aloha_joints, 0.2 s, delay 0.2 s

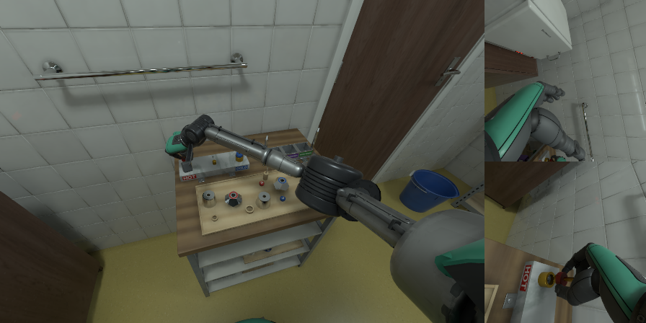R joints 66 10 -64 61 48 -48 -28, 660 29 86, 39 -18 -90, 42 91 0, 11, tips 15 29 124, 15 65 125, 7 45 63, -10 42 56, -22 42 51. L joints -15 16 95 141 97 -79 94, 246 472 440, 85 -50 17, -53 -75 41, 96, tips 15 12 123, 21 -106 124, 4 -106 125, -13 -107 122, -28 -104 102. Torso joints 271. Base. Head -16 38. Camera 125 -22 549, 69 -22 -69, -27 -96 3
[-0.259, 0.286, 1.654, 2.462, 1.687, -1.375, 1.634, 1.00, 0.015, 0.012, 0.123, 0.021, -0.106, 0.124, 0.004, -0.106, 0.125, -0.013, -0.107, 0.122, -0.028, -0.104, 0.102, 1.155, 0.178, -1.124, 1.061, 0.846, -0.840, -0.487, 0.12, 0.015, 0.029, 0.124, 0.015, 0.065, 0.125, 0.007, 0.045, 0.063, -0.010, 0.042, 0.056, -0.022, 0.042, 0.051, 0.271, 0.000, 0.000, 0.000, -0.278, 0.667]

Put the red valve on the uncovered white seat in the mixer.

[-0.258, 0.286, 1.653, 2.461, 1.687, -1.375, 1.633, 1.00, 0.015, 0.012, 0.123, 0.021, -0.106, 0.124, 0.004, -0.106, 0.125, -0.013, -0.107, 0.122, -0.028, -0.104, 0.102, 1.138, 0.177, -1.126, 1.050, 0.837, -0.813, -0.487, 0.00, 0.017, 0.044, 0.120, 0.017, 0.051, 0.121, 0.007, 0.045, 0.063, -0.011, 0.043, 0.055, -0.021, 0.042, 0.051, 0.271, 0.000, 0.000, 0.000, -0.276, 0.666]
